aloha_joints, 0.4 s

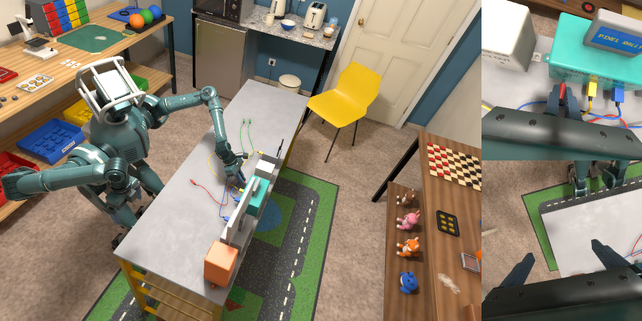R joints -5 124 31 107 -50 101 -148, 339 -340 262, 0 0 -100, 0 100 0, 110. L joints 113 29 -124 92 -106 52 73, 617 148 49, 59 0 -81, 1 -100 1, 11. Torso joints 247. Base. Camera 845 -765 1160, -19 67 -72, 92 38 11
[1.972, 0.502, -2.157, 1.609, -1.854, 0.900, 1.278, 0.10, -0.081, 2.163, 0.544, 1.860, -0.867, 1.757, -2.591, 1.00, 0.247, 0.000, 0.000, 0.000]

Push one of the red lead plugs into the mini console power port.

[1.952, 0.484, -2.148, 1.550, -1.833, 0.889, 1.236, 0.00, -0.084, 2.164, 0.544, 1.858, -0.867, 1.756, -2.592, 1.00, 0.247, 0.000, 0.000, 0.000]
